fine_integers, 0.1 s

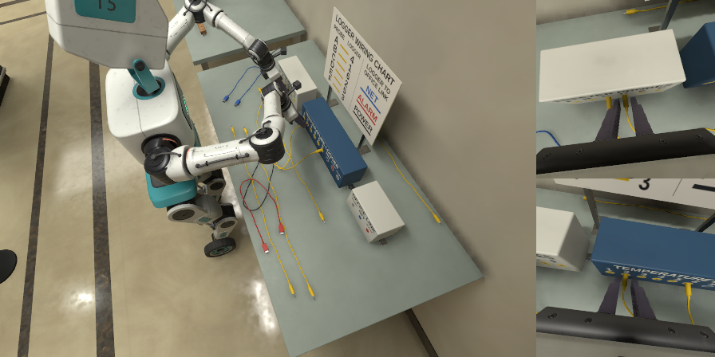R 583 -46 73, 51 1 -86, 1 -100 -1, 24. L 584 185 67, 40 0 -92, 0 -100 0, 24. Base. Camera 246 -732 973, 10 47 -88, 94 -33 -7
58338,-4553,7331,-30205,-74,-8282,2361,58370,18470,6746,-30733,-44,-6423,2360,0,0,0

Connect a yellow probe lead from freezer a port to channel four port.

56206,-6844,10131,-30435,1520,-8352,2361,56896,18635,9347,-30638,-712,-6403,2360,9,-2,-1
